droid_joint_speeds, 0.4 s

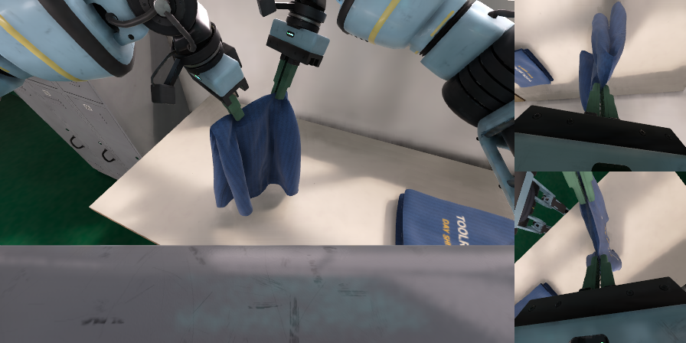R joints 107 16 -80 64 -67 99 -75, 502 -48 1192, -23 29 -93, 78 62 0, 4. L joints 108 30 -78 108 -87 84 30, 431 43 1191, 23 -29 -93, 77 64 -1, 4. Torso joints 514. Base. Head 0 52. Camera 91 0 1432, 62 0 -79, 0 -100 0

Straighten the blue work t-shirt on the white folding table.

[0.01, 0.28, -0.01, 0.46, -0.03, -0.27, 0.77, 0.95, -0.09, 0.00, 0.09, -0.28, 0.19, 0.02, -0.92, 0.95, 0.000, 0.000, 0.000, 0.000, 0.00, 0.00]
